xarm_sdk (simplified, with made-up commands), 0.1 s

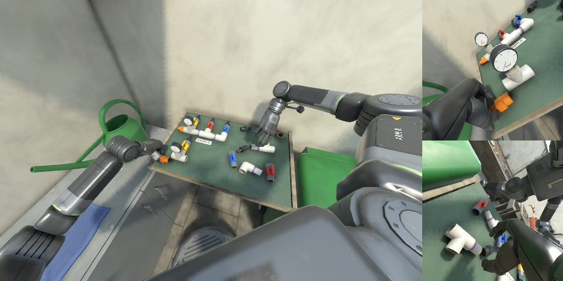R 394 -392 100, 19 29 -94, -84 55 0, 52, tips 15 13 125, 23 80 126, 7 80 125, -10 40 66, -21 39 60. L 498 69 39, 0 1 -100, -80 60 0, 6, tips 16 -31 124, 16 -59 125, 6 -45 62, -10 -43 56, -22 -41 51. Base. Head -20 49. Camera 66 -29 599, 61 -23 -76, -35 -94 0
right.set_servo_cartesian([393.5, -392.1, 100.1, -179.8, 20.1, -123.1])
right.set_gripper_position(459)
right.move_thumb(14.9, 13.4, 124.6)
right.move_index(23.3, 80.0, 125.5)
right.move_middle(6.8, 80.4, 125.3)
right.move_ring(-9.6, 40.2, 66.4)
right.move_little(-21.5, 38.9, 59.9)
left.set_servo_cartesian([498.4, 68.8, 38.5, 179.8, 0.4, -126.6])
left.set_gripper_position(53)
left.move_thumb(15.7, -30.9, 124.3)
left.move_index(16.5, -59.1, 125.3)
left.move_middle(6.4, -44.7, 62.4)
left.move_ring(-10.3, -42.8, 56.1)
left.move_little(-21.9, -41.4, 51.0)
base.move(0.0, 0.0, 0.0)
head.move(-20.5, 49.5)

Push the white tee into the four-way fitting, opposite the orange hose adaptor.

right.set_servo_cartesian([393.3, -391.7, 100.4, -179.9, 20.0, -120.6])
right.set_gripper_position(458)
right.move_thumb(14.9, 13.1, 124.5)
right.move_index(23.8, 80.1, 125.5)
right.move_middle(6.9, 80.6, 125.3)
right.move_ring(-9.6, 39.6, 65.8)
right.move_little(-21.3, 38.9, 60.0)
left.set_servo_cartesian([498.2, 68.8, 38.5, 179.8, 0.4, -126.6])
left.set_gripper_position(0)
left.move_thumb(18.4, -48.5, 118.5)
left.move_index(18.8, -42.5, 119.2)
left.move_middle(6.4, -44.7, 62.3)
left.move_ring(-10.4, -43.0, 56.1)
left.move_little(-21.4, -41.4, 50.9)
